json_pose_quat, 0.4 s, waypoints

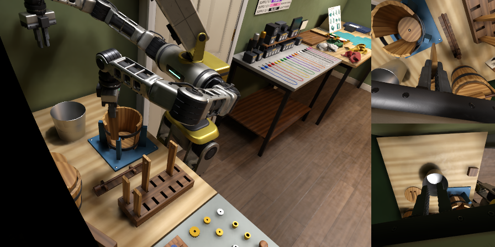R 482 -381 391, 0 0 -100, -96 -28 0, 16. L 390 23 289, -5 -6 -100, 56 83 -8, 9. Base. Camera 706 707 864, -55 -55 -62, -78 61 14
{"right": {"position": [0.482, -0.381, 0.391], "rotation": [0.000, -0.800, 0.600, 0.000], "gripper": 0.016}, "left": {"position": [0.390, 0.023, 0.289], "rotation": [0.016, -0.291, -0.956, 0.035], "gripper": 0.009}, "base": [0.000, 0.000, 0.000]}

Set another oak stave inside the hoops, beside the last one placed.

{"right": {"position": [0.482, -0.381, 0.392]}, "left": {"position": [0.385, -0.045, 0.310], "rotation": [0.032, -0.567, -0.822, 0.043], "gripper": 0.000}}
